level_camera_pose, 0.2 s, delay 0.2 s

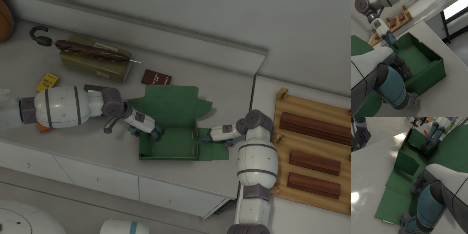R 306 1328 504, 0 100 0, -99 0 12, 38, tips 23 18 143, 22 98 144, 9 54 93. L -13 1290 518, 4 100 0, -99 4 12, 43, tips 23 -28 153, 30 -93 155, 5 -88 154. Base. Camera 1342, 8 90 42, 100 -9 0
R576832376500600500401500512038t500500500i500500500m500500500 L497822380504600500401504512043t500500500i500500500m500500500 B500500500

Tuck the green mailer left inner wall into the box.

R576833376500600500401500512038t499500500m500500499 L497822373519598500402519497041t499499500i500504500m501500500
